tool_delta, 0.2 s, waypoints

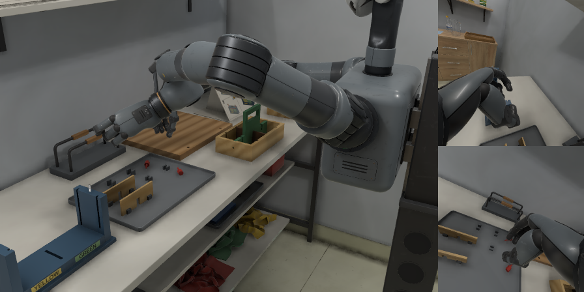R -160 527 1282, -13 99 -11, -73 -1 69, 28, tips 17 25 124, 26 69 124, 6 69 124, -15 69 121. L -266 436 1041, -64 64 42, 54 -1 84, 18, tips 17 -22 108, 26 -70 109, 6 -44 75, -13 -40 67. Base. Camera 708, 0 41 91, 100 -1 0

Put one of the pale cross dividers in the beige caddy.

R499500500500500500501t500500500i500501500r500500500 L500501500500500500501t500500499i500500500m500500500r500500500 B544502558
